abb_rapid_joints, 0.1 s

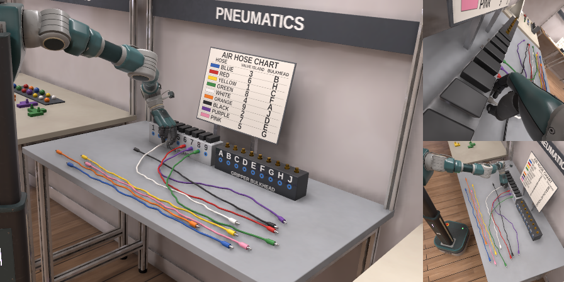R joints 46 59 -71 52 63 -88 144, 406 -582 48, 5 3 -100, -84 -53 -6, 18, tips 13 30 124, 24 62 125, 7 63 125, -10 42 58, -22 41 52. Torso joints 894. Base. Camera -1470 -252 714, 91 -25 -32, -25 -97 6
MoveAbsJ [45.9,59.1,-70.8,51.6,62.7,-87.7,144.1], vmax, fine, tool0;
g_MoveTo 17.9;
Set_thumb [12.5,29.5,124.2];
Set_index [24.4,61.8,124.7];
Set_middle [7.2,62.9,125.3];
Set_ring [-10.1,41.7,58.4];
Set_little [-21.9,40.8,52.3];
Set_torso [893.9];
Set_base [0.0,0.0,0.0];

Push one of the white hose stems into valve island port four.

MoveAbsJ [45.9,59.0,-70.7,51.5,62.7,-87.7,144.0], vmax, fine, tool0;
g_MoveTo 17.2;
Set_thumb [14.6,31.0,123.8];
Set_index [23.4,62.3,125.2];
Set_middle [7.0,63.0,125.3];
Set_ring [-10.2,40.4,62.5];
Set_little [-22.0,40.7,55.2];
Set_base [0.1,-0.1,0.0];
